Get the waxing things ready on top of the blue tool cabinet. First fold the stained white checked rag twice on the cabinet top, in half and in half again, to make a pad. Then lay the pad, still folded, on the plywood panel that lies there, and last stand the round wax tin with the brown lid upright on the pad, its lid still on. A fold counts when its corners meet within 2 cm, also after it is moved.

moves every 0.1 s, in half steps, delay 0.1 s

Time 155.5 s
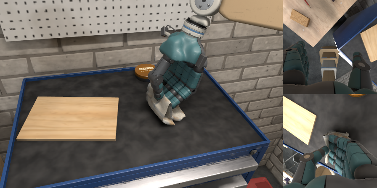C538 R519608385468593484583536543000t500485680i543507684m514507684r486507684l457507684e609542349 L409584308499600500550500586156t500597680i543407683m514407683r486407683l457407683e454535239

R474520482510500480500
R475520484510500480500
R477520485510500480500
R480520484511500478500
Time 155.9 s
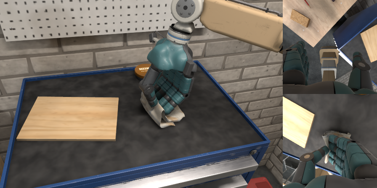C538 R514613382482598490587521546000t500485680i543507684m514507684r486507684l457507684e598555348 L408584308499600500551500586156t500597680i543407683m514407683r486407683l457407683e454535239

R480520484512500479500
R479518486512500481500
R489510488
R498500493501500496500
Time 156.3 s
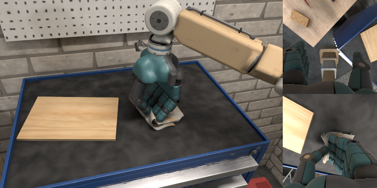C538 R509618380497600499589503546000t500485680i543507684m514507684r486507684l457507684e584568343 L408584308499600500550500586156t500597680i543407683m514407683r486407683l457407683e454535239

hold
hold
hold
hold
